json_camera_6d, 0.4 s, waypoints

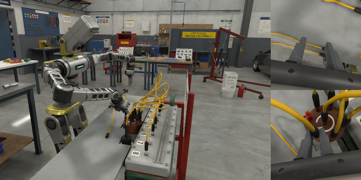R -66 140 1268, 31 57 76, 87 15 -47, 16. L -42 -56 1639, -2 96 29, -16 28 -95, 41. Base. Camera 610, 2 -96 -28
{"right": {"position": [-0.066, 0.140, 1.268], "rotation": [0.383, -0.804, 0.454, 0.871, 0.151, -0.467], "gripper": 0.016}, "left": {"position": [-0.042, -0.056, 1.639], "rotation": [0.986, 0.065, -0.152, -0.164, 0.279, -0.946], "gripper": 0.041}, "base": [0.000, 0.000, 0.000]}

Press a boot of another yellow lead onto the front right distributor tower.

{"right": {"position": [-0.066, 0.148, 1.270], "rotation": [0.383, -0.805, 0.454, 0.871, 0.152, -0.467], "gripper": 0.000}, "left": {"position": [-0.042, -0.056, 1.639], "rotation": [0.986, 0.065, -0.152, -0.164, 0.279, -0.946], "gripper": 0.041}, "base": [0.000, 0.000, 0.000]}
